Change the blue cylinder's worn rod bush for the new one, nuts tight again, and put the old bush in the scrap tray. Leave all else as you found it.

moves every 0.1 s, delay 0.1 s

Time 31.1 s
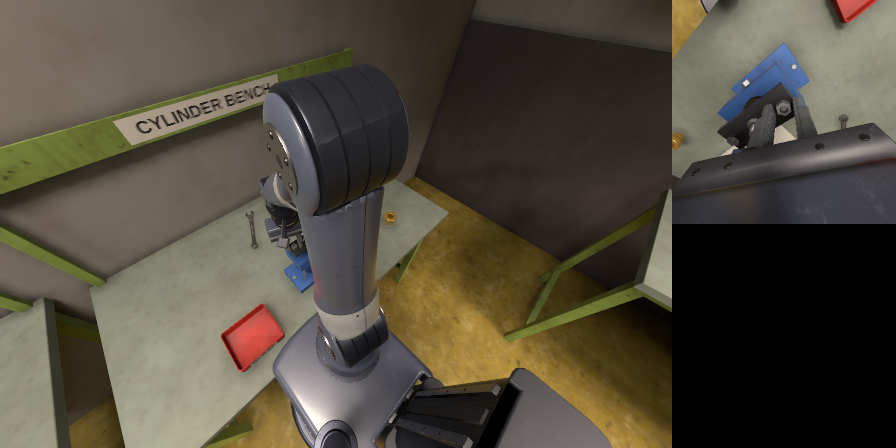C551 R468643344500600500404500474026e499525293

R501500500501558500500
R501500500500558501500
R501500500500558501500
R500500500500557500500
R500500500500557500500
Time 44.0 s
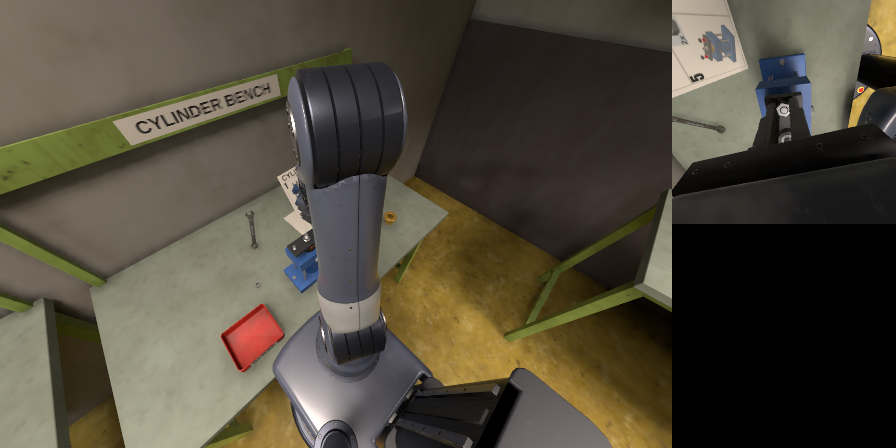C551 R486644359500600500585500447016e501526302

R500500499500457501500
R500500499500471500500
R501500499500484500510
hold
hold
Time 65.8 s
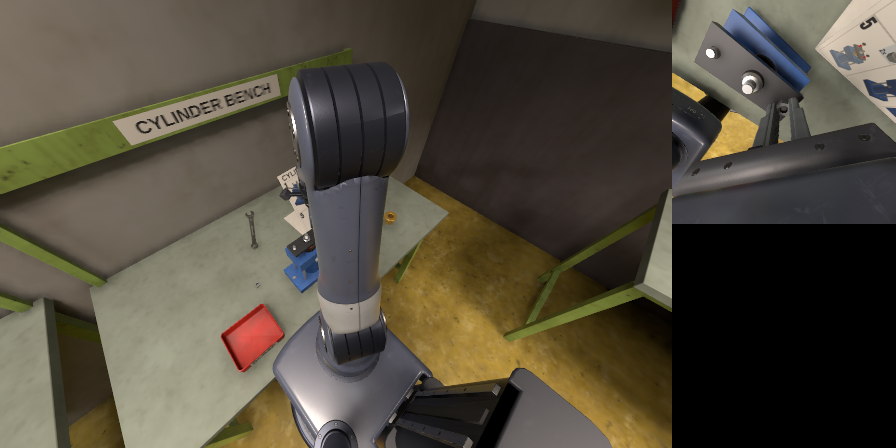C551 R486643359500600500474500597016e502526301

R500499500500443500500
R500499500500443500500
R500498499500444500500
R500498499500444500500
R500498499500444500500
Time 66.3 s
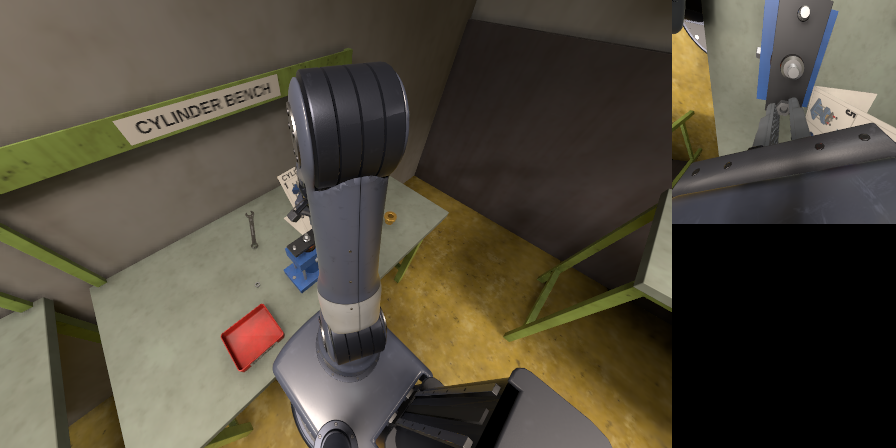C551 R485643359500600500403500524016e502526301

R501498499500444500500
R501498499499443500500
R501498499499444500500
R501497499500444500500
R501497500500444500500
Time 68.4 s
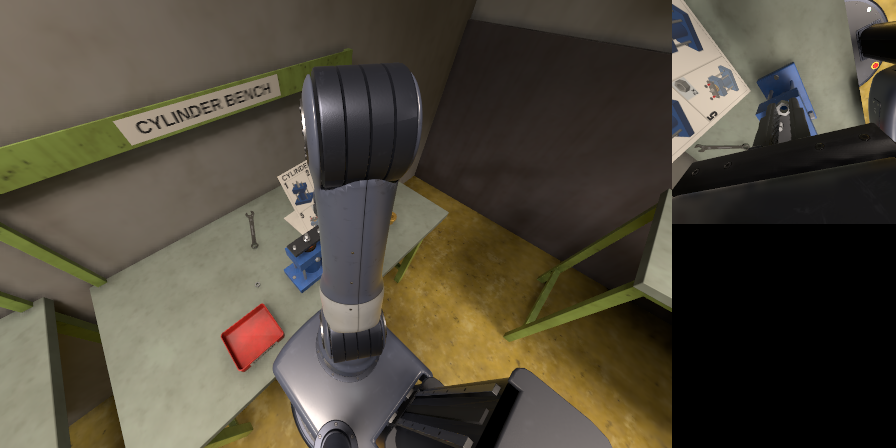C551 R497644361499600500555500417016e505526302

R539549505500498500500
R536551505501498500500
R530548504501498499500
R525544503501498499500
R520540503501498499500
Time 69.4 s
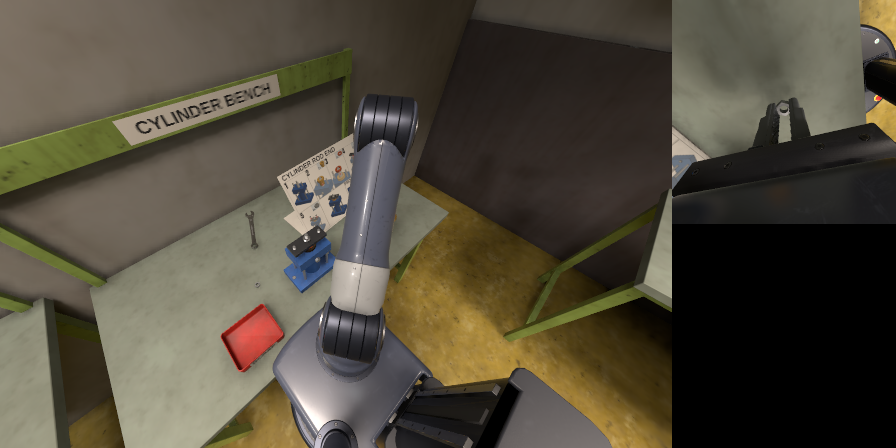C551 R524687364499600500560500420016e520549341

R500509499
R500505500500500500510
hold
hold
hold
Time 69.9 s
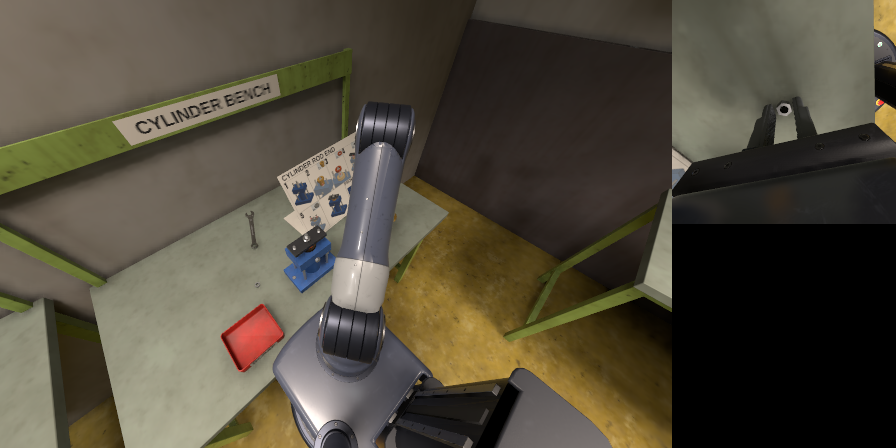C551 R525693365500600500561500421026e521553345

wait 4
R499499499
hold
hold
R500500499
hold
R500498499500500500535
R498487501
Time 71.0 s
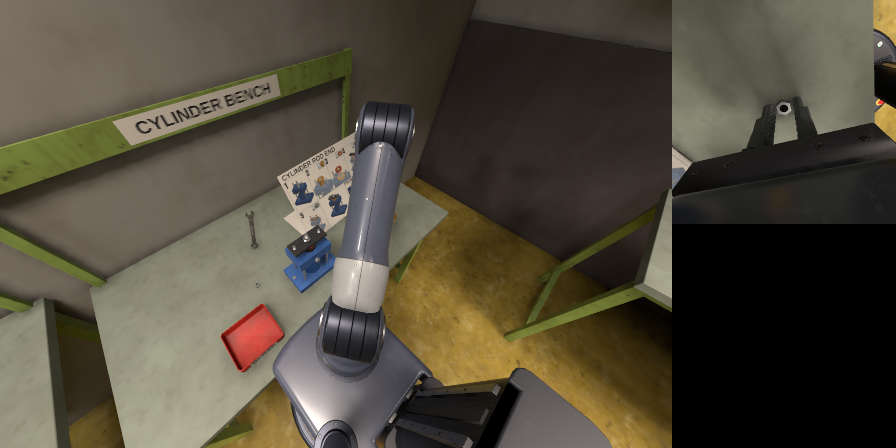C551 R525693365500600500561500421026e521552345

R495474502
R489464505500499500500
R482457508
R475452509500499500500
R471449508500498500500
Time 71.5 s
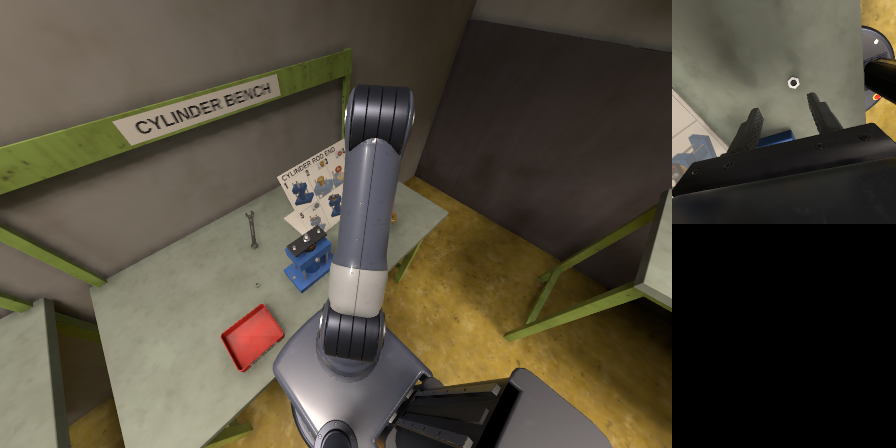C551 R519676367500600500562500421061e515542334

R468449506
R465450503499499501500
R462452498499498501500
R460454493
R460461487500499500500
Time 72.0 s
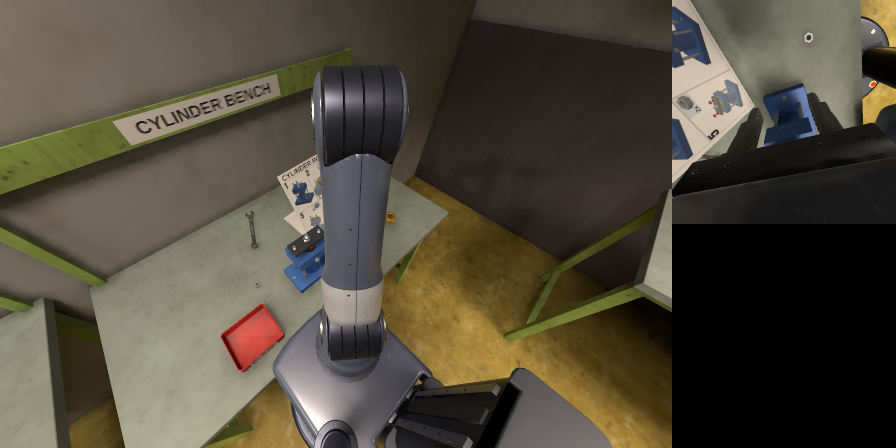C551 R500648369500600500564500423061e505529313

R461470481500498500500
R463480476
R468491473
R475502473499499501500
R482511476
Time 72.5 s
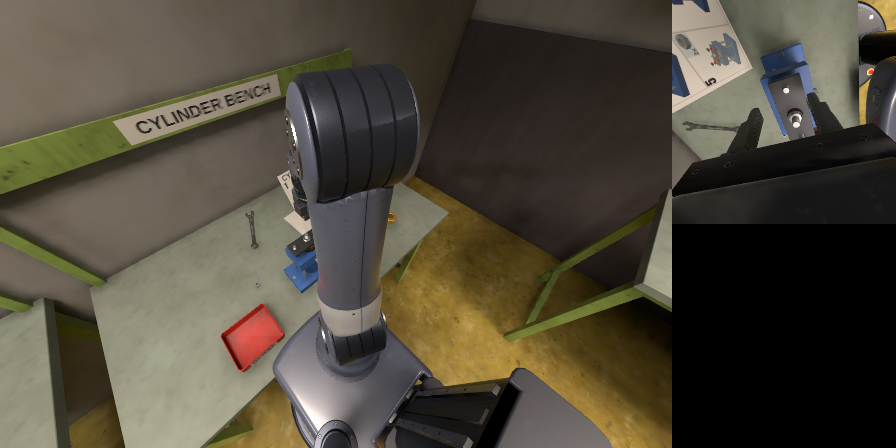C551 R481637357501600501566500425061e502525296

R490516484
R495518492
R498517497
R500515499500499500500
R501509500
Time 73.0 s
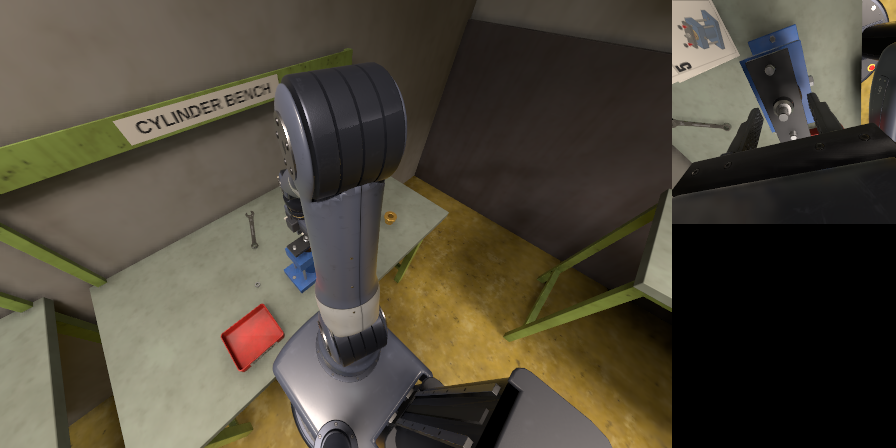C551 R476645351500600500566500425061e500525297

R500505500500500500460
R500502500500500500460
R500501500500500500460
R501500500500500500460
R501500500500500501490
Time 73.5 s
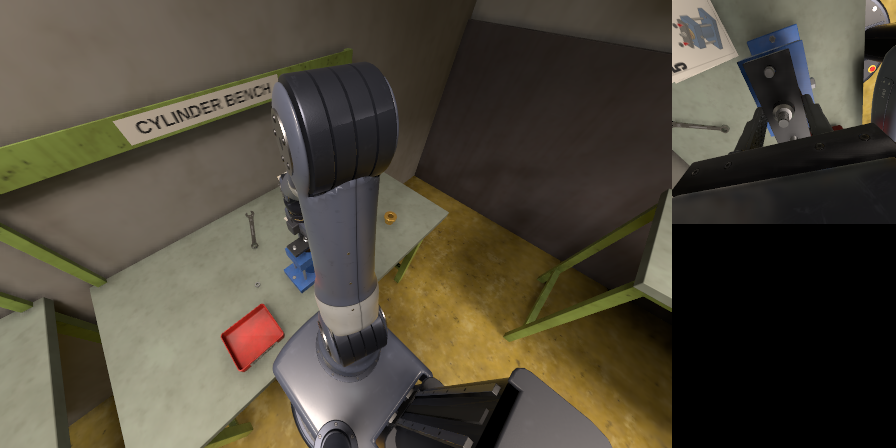C551 R476647351500600500567500426048e499526300

R501500500500500501490
R501500500500500500490
hold
hold
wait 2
R500487500
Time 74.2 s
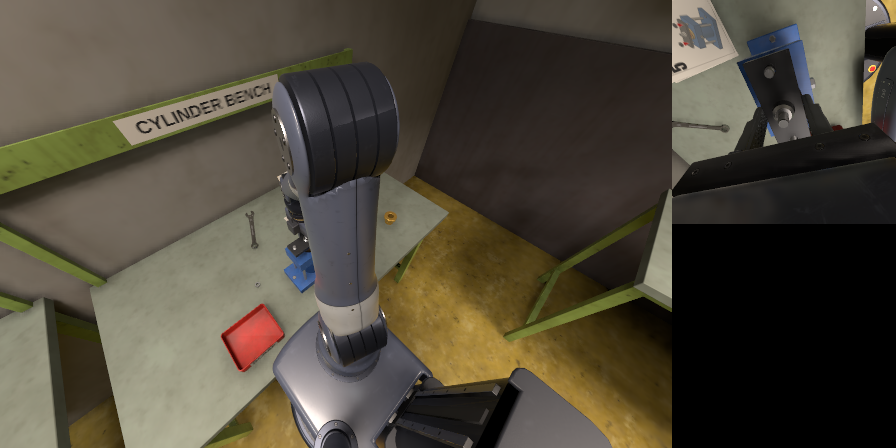C551 R476647351500600500567500426048e499526300

R500473500
R497466501
R491467503
R475479508
R460496513
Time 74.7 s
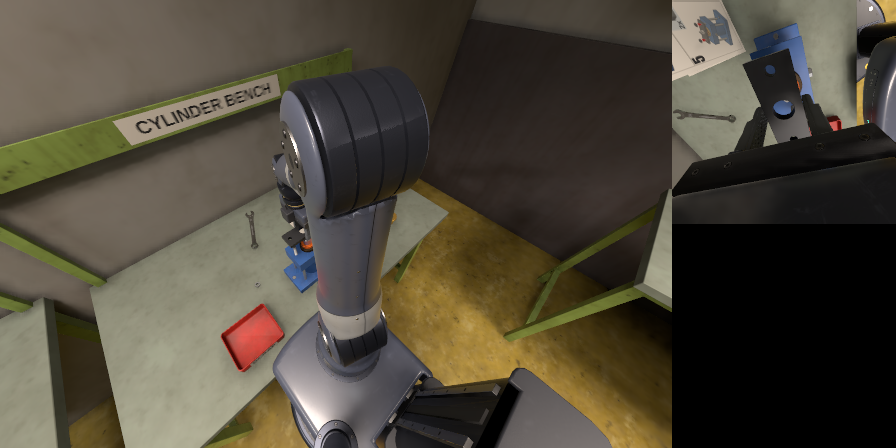C551 R473634352500600500567500426048e502524291

R452517516
R451532516
R455543514
R460548512
R465551510
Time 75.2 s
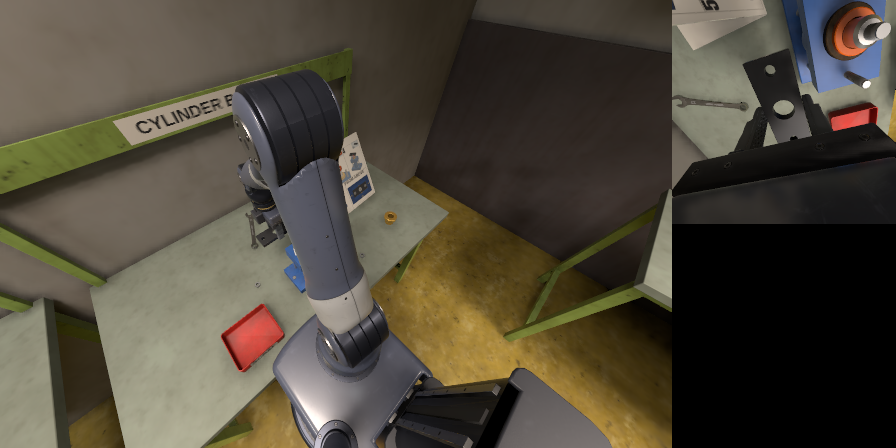C551 R449649360500600499567499426048e487530309

R469552509
R474550508
R479546507
R484541505
R487536504
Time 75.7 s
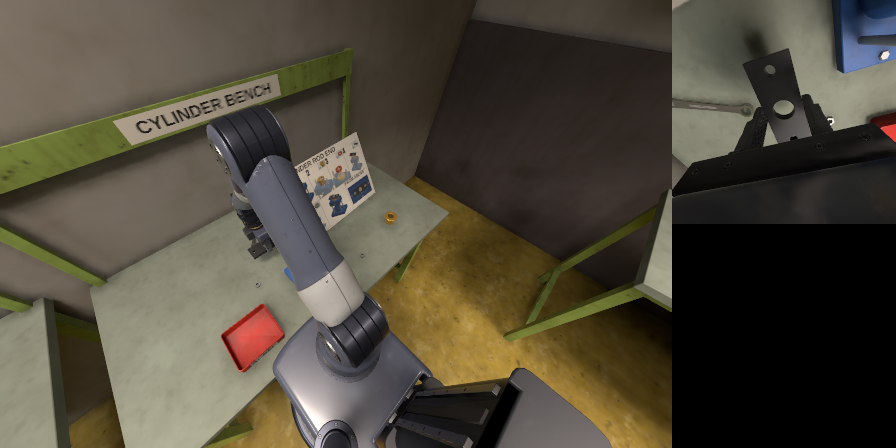C551 R434676364500600499567499426048e468547326

R491530503
R494525502
R498519500
R500513500
R501507500
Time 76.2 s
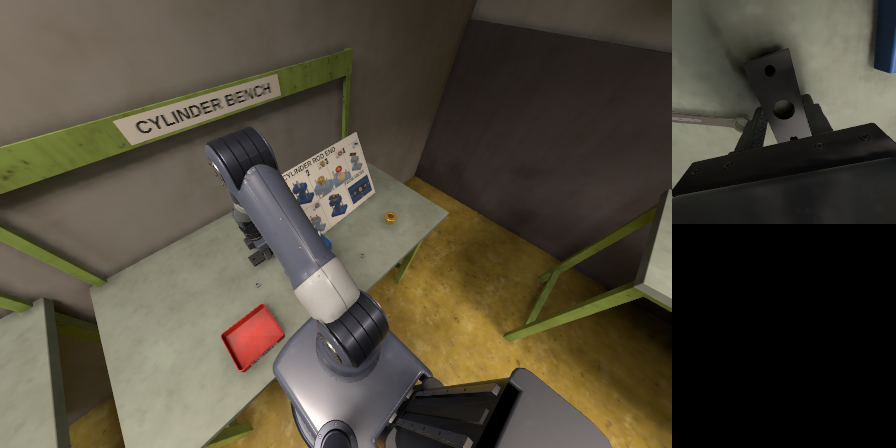C551 R430691366500600500567500426048e459559334

R501505500500500500512
hold
R501500499
hold
hold
hold
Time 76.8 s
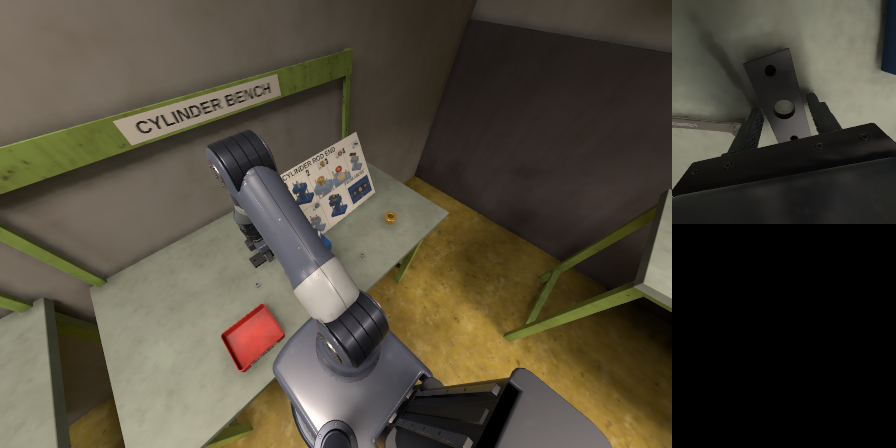C551 R430693366500600500567500426060e458561335

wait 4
R502486499501500500495
R503472498
R505461493
R508454487
R512448481
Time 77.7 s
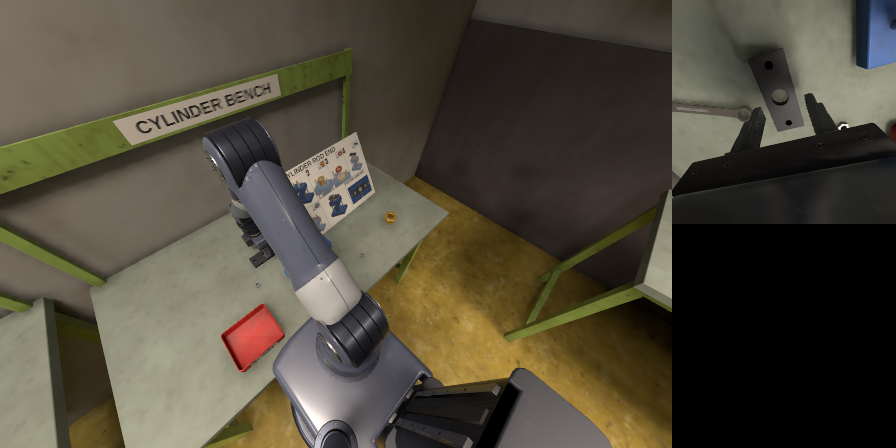C551 R431680364500600501567500426055e462553330

R517445477
R522445476
R527447476
R534450478
R539455481
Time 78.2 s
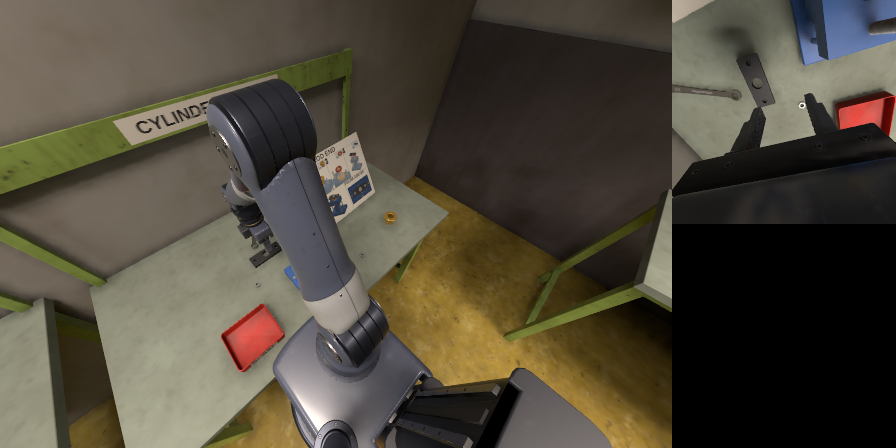C551 R440654353500600501567501426055e480533310

R544463486
R548472492
R548486500
R545499506
R537510510
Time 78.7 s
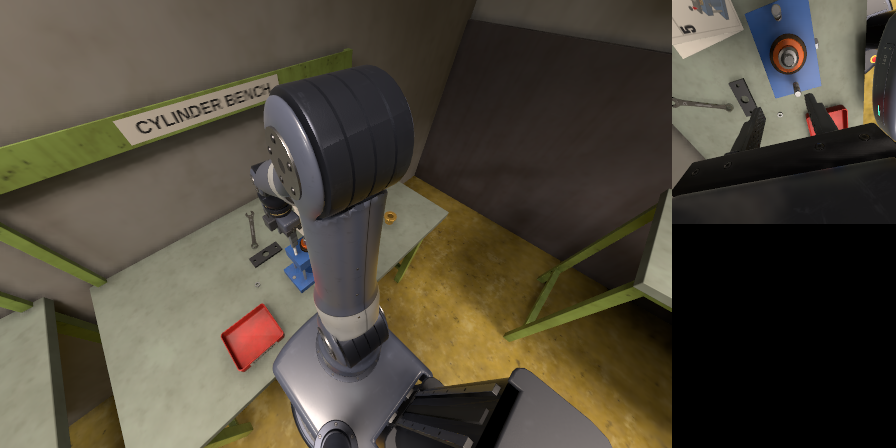C551 R466637347499600501567501426055e499524292

R528516510
R517519508
R509521505
R504518503
R502514501
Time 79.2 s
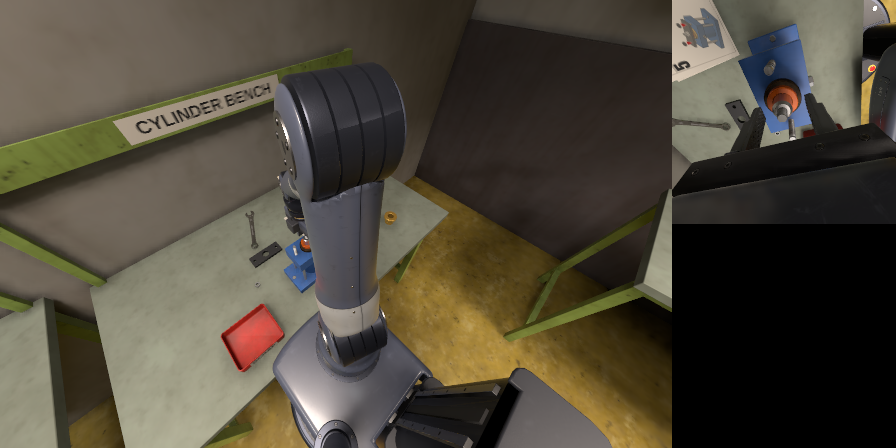C551 R476645351500600500567500426055e500525297

R501509500
R500505500500500500482
hold
hold
hold
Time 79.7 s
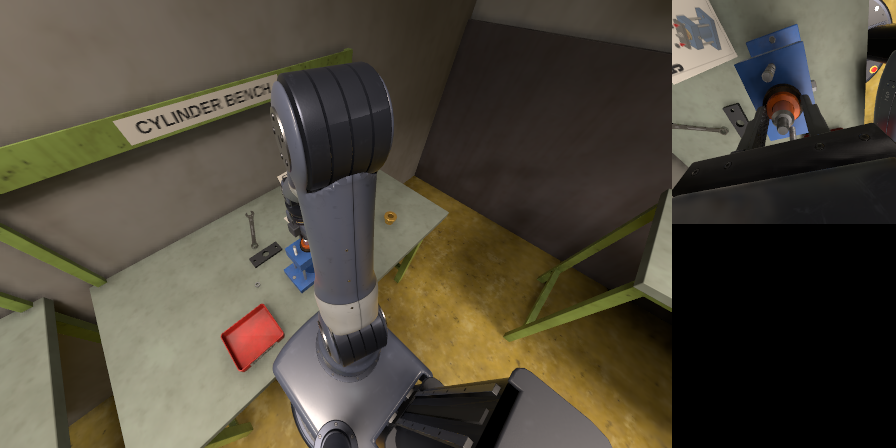C551 R477650351500600500567500426042e498526301

hold
hold
R501500499500500500495
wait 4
R501487499
R501475499
R501468499
R503469501
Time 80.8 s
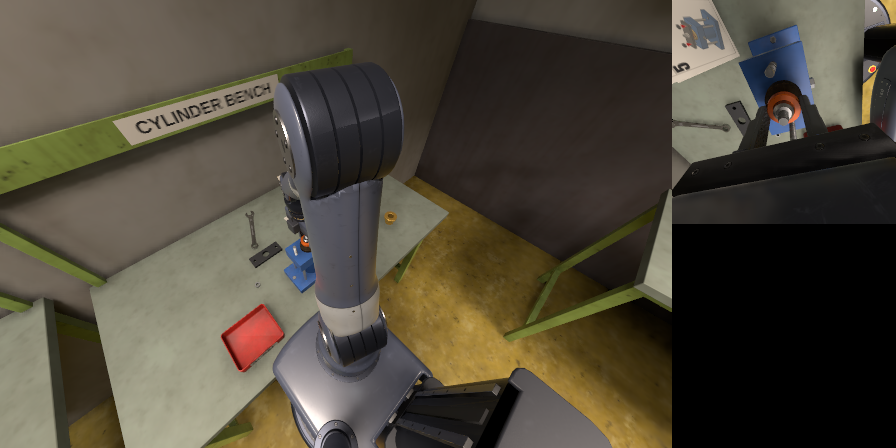C551 R477644351500600500567500426041e500525297

R511474510
R521482520
R532498529
R539514535
R539526536
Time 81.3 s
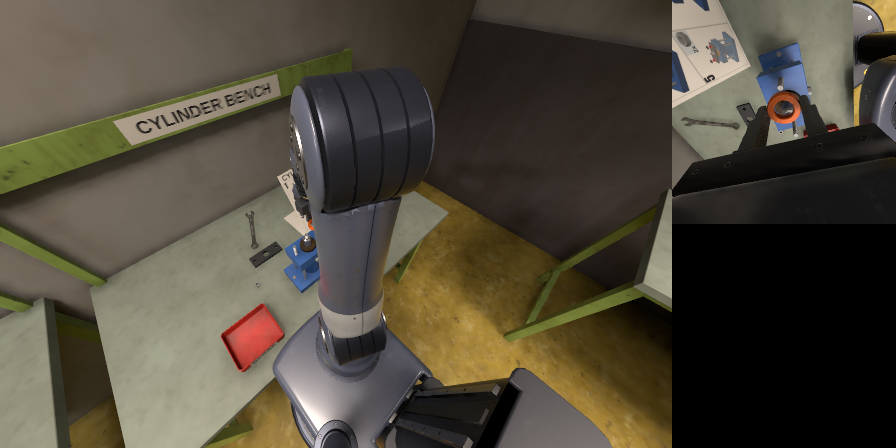C551 R485634359500600500567500426041e503524294

R537534534
R534541530
R531547527
R526550524
R521550519
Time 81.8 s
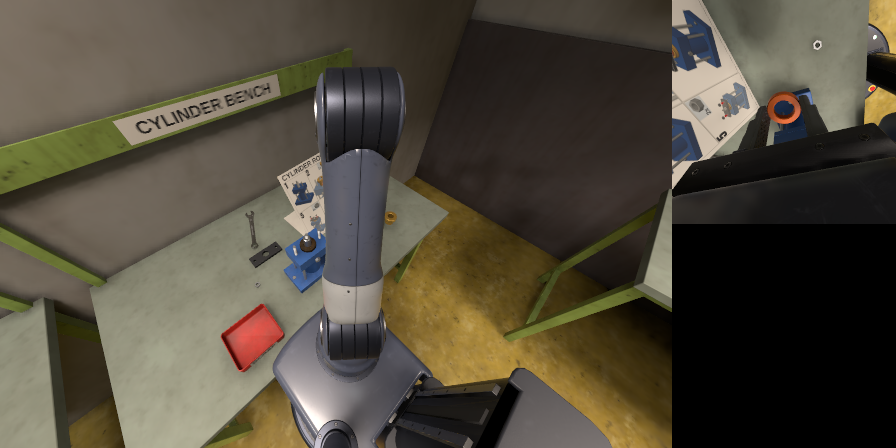C551 R505653376500600500567500426041e506532319

R516549514
R512546511
R508541507
R505536504
R503531502
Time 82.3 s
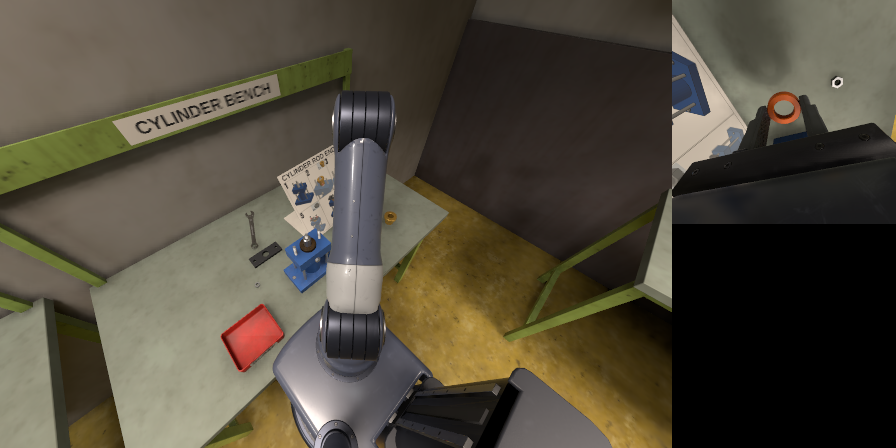C551 R513679383500600500567500426041e511547341

R501525501
R500518500
R500514500
R500509499
R500505499500500500513
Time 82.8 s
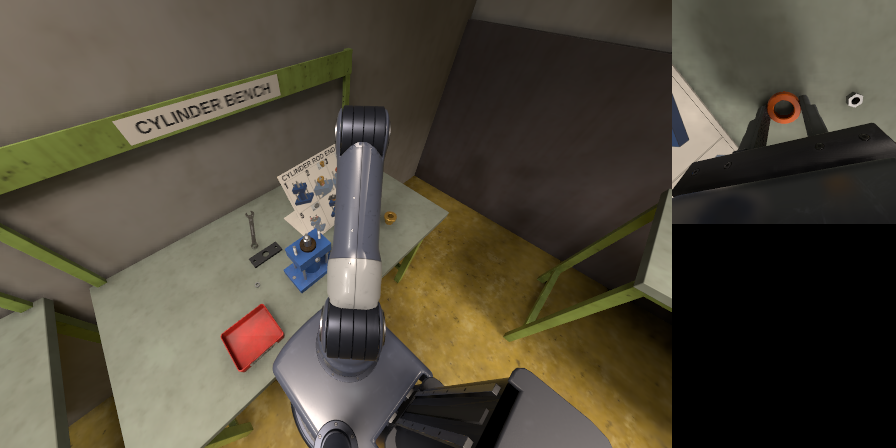C551 R514692384500600500567500426041e512556350

R500502499
hold
hold
hold
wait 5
R498486499500500500515
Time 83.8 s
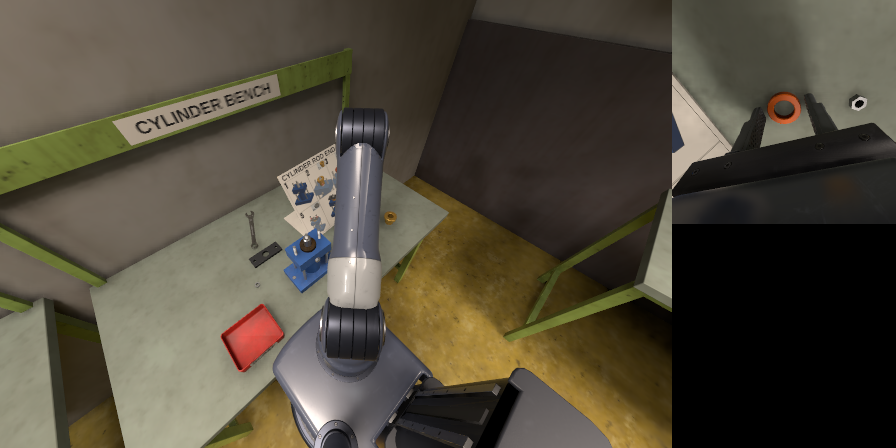C551 R514693384500600500567500426054e512557350

R497472497
R493462493
R488456488
R483450484
R479447481
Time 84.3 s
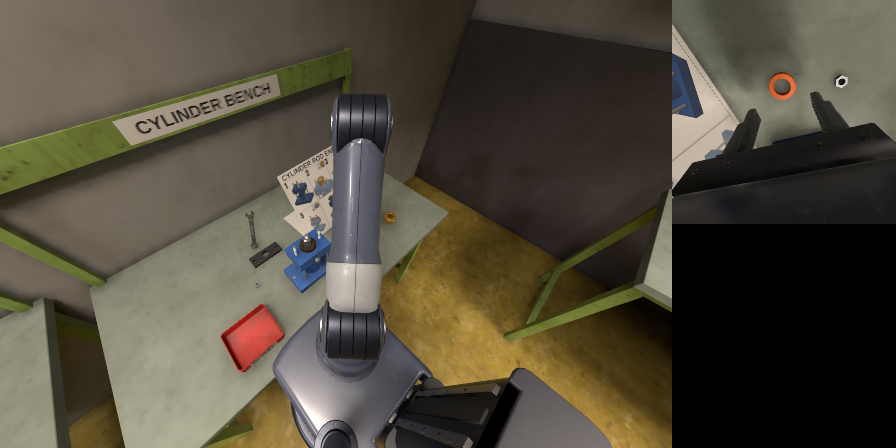C551 R512680382500600500567500426069e509546339

R476447478
R473450475
R470453473
R469458472
R468466471
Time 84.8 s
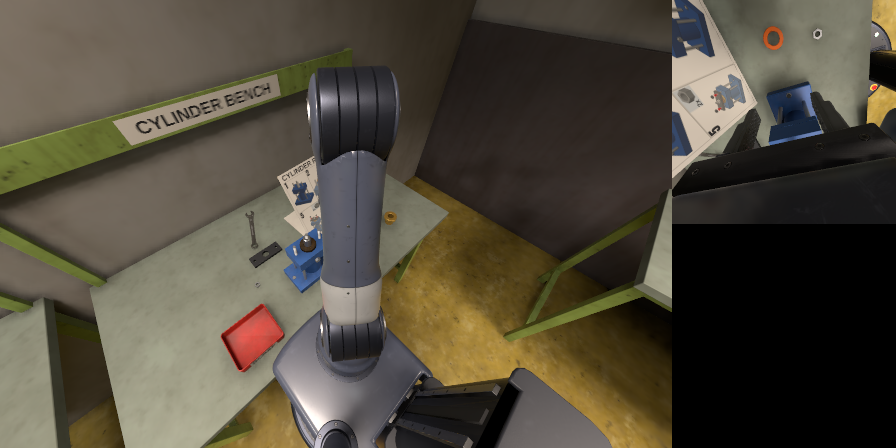C551 R497650370500600501567500426069e503529312

R468476471
R470489472
R472499475
R478510481
R485518488
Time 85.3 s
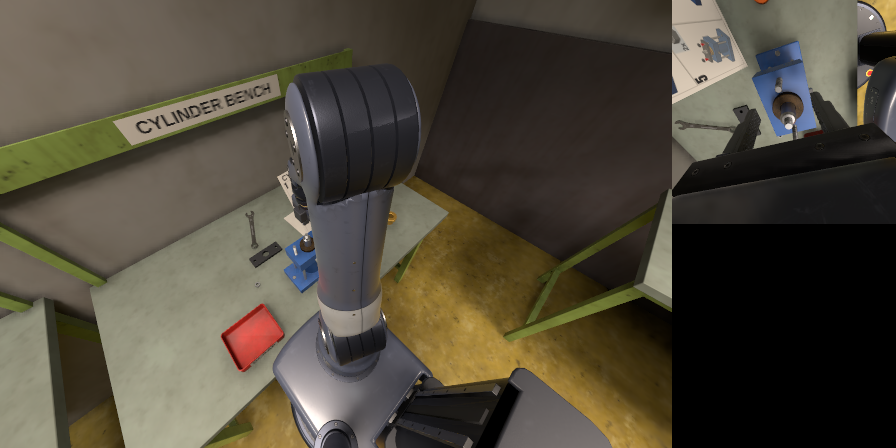C551 R481639355500600501567500426069e502525295

R493521494
R498520498
R500516500
R500513500
R500509500
